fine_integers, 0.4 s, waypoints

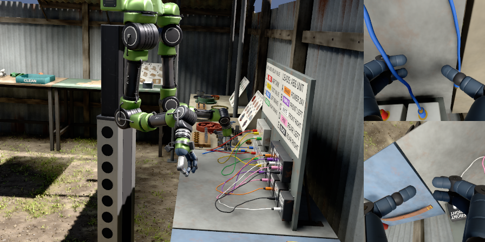R 371 -418 193, 26 -4 -96, 17 99 0, 24, tips 0 -21 129, 12 20 131, -12 20 130. L 420 472 37, 18 0 -98, 4 100 1, 51, tips 0 34 131, 12 -34 132, -12 -33 132. Base. Camera 680 -1820 766, -23 94 -24, 97 25 5
37108,-41807,19323,2439,28638,-266,2379,0,-2103,12943,1152,1978,13056,-1152,1994,13031,41959,47200,3651,553,29620,27,5074,0,3439,13065,1151,-3383,13202,-1152,-3307,13172,0,0,0

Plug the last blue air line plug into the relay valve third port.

37091,-41805,19332,2439,28637,-253,2430,0,-2080,12942,1151,2007,13070,-1152,2023,13044,42104,46435,7753,-78,29580,0,5051,0,3490,13109,1151,-3413,13185,-1151,-3332,13177,16,8,0
